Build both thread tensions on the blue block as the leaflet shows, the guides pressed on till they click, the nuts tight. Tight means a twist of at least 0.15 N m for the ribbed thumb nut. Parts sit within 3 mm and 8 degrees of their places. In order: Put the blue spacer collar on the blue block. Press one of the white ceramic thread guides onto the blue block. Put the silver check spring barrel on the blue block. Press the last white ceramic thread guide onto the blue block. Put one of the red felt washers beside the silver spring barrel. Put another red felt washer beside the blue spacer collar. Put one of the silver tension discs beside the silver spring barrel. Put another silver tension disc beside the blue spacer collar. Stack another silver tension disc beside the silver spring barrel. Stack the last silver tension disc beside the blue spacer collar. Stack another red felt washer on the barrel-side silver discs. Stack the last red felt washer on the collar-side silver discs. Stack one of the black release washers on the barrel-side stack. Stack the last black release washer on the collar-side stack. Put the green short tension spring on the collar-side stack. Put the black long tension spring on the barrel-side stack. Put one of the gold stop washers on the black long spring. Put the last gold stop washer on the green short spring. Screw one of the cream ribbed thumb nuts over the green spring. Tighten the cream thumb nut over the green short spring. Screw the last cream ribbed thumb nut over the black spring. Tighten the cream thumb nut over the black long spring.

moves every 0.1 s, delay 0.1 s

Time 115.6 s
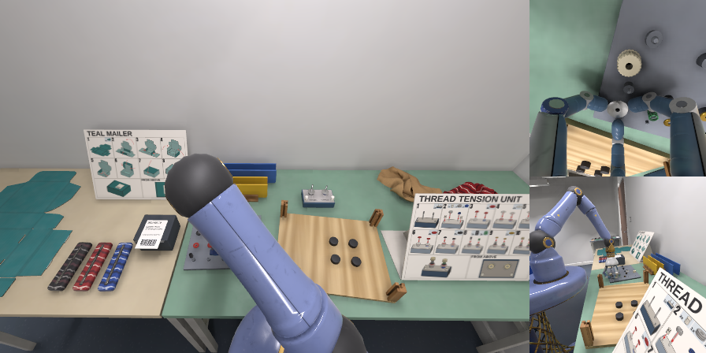C544 R484697347521598498518499598030t500477633i520512632m480512633e474565308

Rt500503500i497498501m505497500
Rt500503500i497498501m505497500
Rt500501500i499499501m502499500
Rt500501499i498499499m503498498
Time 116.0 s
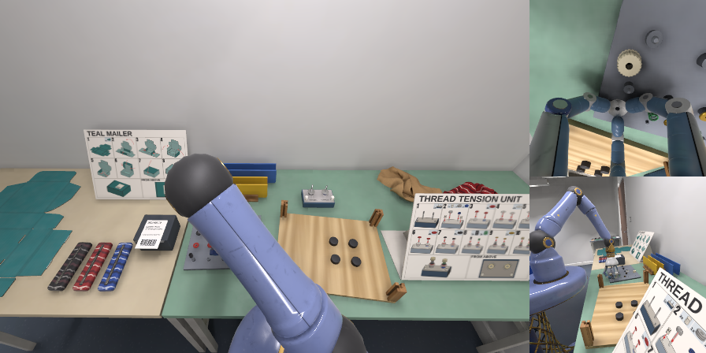C544 R484697347521598498518499598023t500480633i517510632m484509634e474565308

Rt500502497i496497497m505497496
hold
Ri496498498
hold
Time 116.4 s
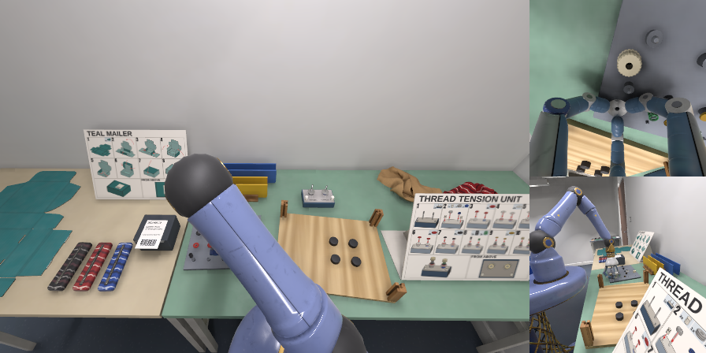C544 R484697347521598498518499598023t500479632i517510632m484509633e474565308

Rt500503499
hold
R501496499
R501491499
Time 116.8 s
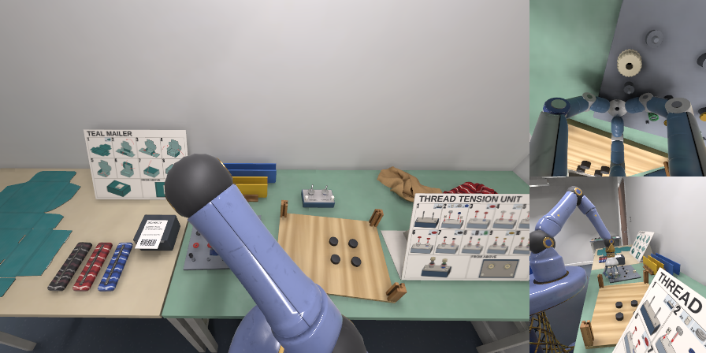C544 R484697347521598498518499598023t500479632i517510632m484509633e474565308

R501484500
R502478503
R510471512500499501500
R519466522500499502500
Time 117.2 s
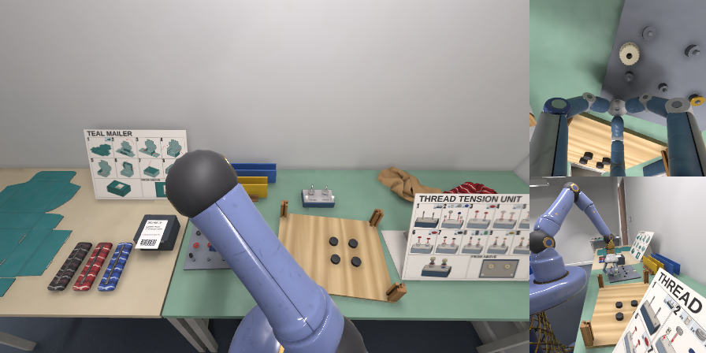C544 R485689347521598498517499598023t500479632i517510632m484509633e477561305

R528467531500499503500e525485504
R532472535500499503500
R534477538500498503500
R536480540500498502500
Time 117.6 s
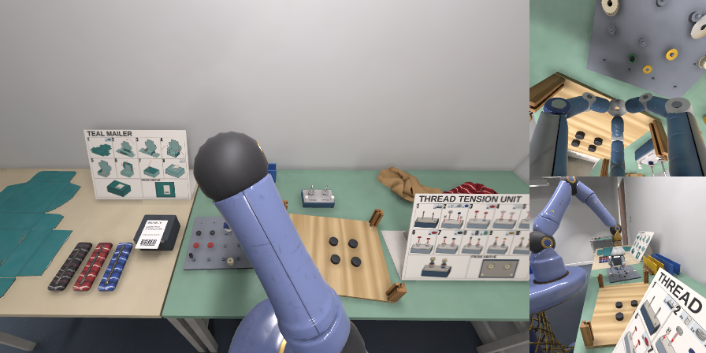C544 R497676360516599498515499599023t500479632i517510632m484509633e487555306

R537483541500499502500
R537485542500499503500
R538486542500499503500
R538488542501498503500
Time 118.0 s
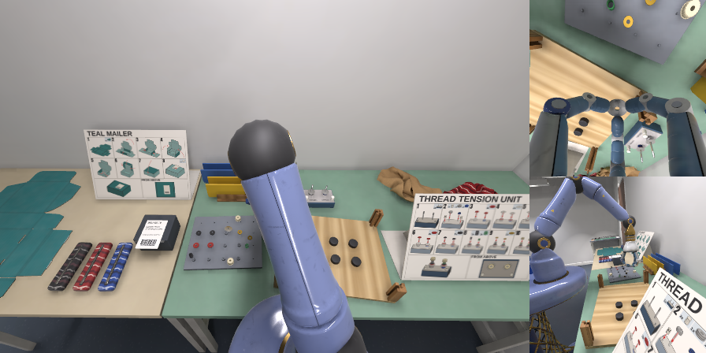C544 R512669378512599498513500599023t500479632i517510632m484509633e497555315

R537490542501498503500
R538491542501498503500
R538493542501499503500
R538495543501499503500i496497497
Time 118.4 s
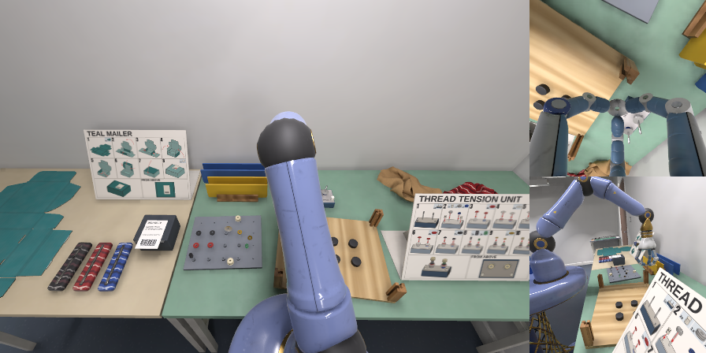C544 R528665396508600499511500599023t500479633i517510632m484509632e507561326

R537497543501498503500
R536499541501498503500
R530503533501499503500i496496497m504498498
R523507525501499503500
